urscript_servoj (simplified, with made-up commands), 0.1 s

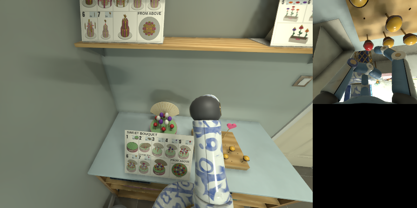R joints -13 44 -35 98 19 69 100, 436 -99 957, -40 2 -92, -59 -78 23, 48, tips 0 28 103, 29 17 146, -29 17 146. Torso joints 594. Base. Camera 25 162 1629, 76 10 -64, 12 -99 0
servoj([-0.2285, 0.7625, -0.6183, 1.7117, 0.3252, 1.2066, 1.7417])
rq_move(169)
set_thumb([0.000, 0.028, 0.103])
set_index([0.029, 0.017, 0.146])
set_middle([-0.029, 0.017, 0.146])
set_torso([0.594])
set_base([0.000, 0.000, 0.0000])

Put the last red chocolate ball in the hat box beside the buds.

servoj([-0.2270, 0.7685, -0.6152, 1.7179, 0.3292, 1.1938, 1.7392])
set_thumb([0.000, 0.029, 0.103])
